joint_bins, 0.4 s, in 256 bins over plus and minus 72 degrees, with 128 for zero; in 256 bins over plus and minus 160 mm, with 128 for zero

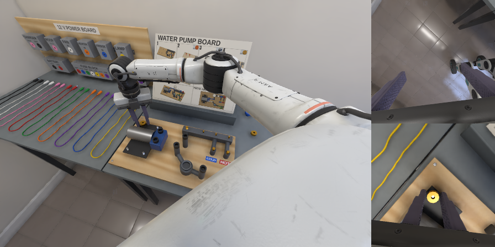R joints 83 15 -90 59 -95 86 61, 581 -106 50, 0 0 -100, -28 -96 0, 34. L joints 148 85 -120 112 -74 114 -150, 330 430 270, 0 0 -100, 0 -100 0, 128. Torso joints 395. Base. Head -34 49. Camera 134 -44 511, 54 -37 -76, -56 -83 0

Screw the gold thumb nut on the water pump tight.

129 128 127 129 129 127 37 68 128 128 128 128 128 128 128 255 128 128 128 128 128 128
